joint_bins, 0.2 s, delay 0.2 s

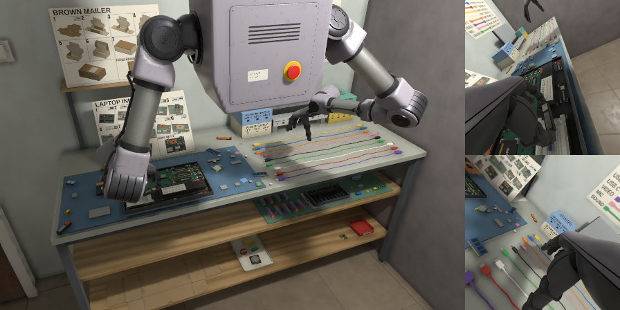R joints -37 43 125 26 -44 13, 320 -370 173, 0 0 -100, 97 25 0, 96, tips 15 -12 123, 26 105 124, 5 106 125, -16 106 122, -40 102 103. L joints -19 23 107 56 -72 -67, 299 283 67, -2 -1 -100, -38 93 0, 34, tips 14 -12 125, 23 -78 125, 5 -44 65, -12 -42 58, -28 -40 52. Torso joints 628. Base. Camera -738 353 814, 80 -31 -52, -36 -93 0

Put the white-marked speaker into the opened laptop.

128 127 128 128 127 127 255 128 128 128 128 128 128 128 128 128 128 128 128 128 128 128 129 110 128 114 111 110 50 128 128 128 128 128 128 128 128 128 128 128 128 128 128 128 128 128 128 128
